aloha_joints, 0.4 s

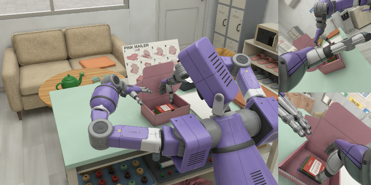R joints 151 21 -97 105 75 -77 80, 545 33 947, 2 1 -100, 99 12 2, 77, tips 16 1 125, 21 92 126, 4 92 125, -12 93 122. L joints 136 71 -82 101 128 -67 -42, 507 220 963, 7 -21 -97, -32 92 -22, 96, tips 122 -2 32, 27 -142 99, 4 -151 104, -17 -143 100. Torso joints 257. Base. Camera -591 642 1679, 81 -32 -48, -37 -93 -1
[2.372, 1.245, -1.436, 1.766, 2.241, -1.165, -0.734, 1.00, 0.122, -0.002, 0.032, 0.027, -0.142, 0.099, 0.004, -0.151, 0.104, -0.017, -0.143, 0.100, 2.642, 0.367, -1.696, 1.832, 1.315, -1.348, 1.405, 0.80, 0.016, 0.001, 0.125, 0.021, 0.092, 0.126, 0.004, 0.092, 0.125, -0.012, 0.093, 0.122, 0.257, 0.000, 0.000, 0.000]

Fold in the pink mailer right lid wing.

[2.372, 1.245, -1.436, 1.766, 2.242, -1.165, -0.735, 1.00, 0.122, -0.001, 0.031, 0.027, -0.142, 0.099, 0.004, -0.151, 0.105, -0.017, -0.142, 0.100, 2.662, 0.490, -1.448, 1.849, 1.305, -1.429, 1.168, 0.50, 0.015, 0.015, 0.125, 0.021, 0.079, 0.126, 0.004, 0.079, 0.125, -0.012, 0.080, 0.122, 0.257, 0.000, 0.000, 0.000]
